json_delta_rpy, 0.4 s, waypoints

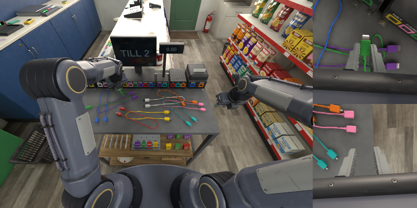R 429 -331 1010, 34 0 -94, 0 -100 0, 31. L 598 236 966, 30 17 -94, 48 -88 0, 17. Base. Head 0 52. Camera 48 -1 1505, 62 0 -79, 0 -100 0

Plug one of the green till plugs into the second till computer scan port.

{"right": {"position": {"x": 0.1, "y": 0.2, "z": 0.0}}, "left": {"position": {"x": 22.7, "y": -82.1, "z": -24.1}, "rotation": {"roll": 0.2, "pitch": 0.2, "yaw": -27.6}, "grip": 0.00}, "base": {"forward": 0.3, "left": -0.1, "turn_left": 0.0}, "head": {"pan": -0.1, "tilt": -0.1}}
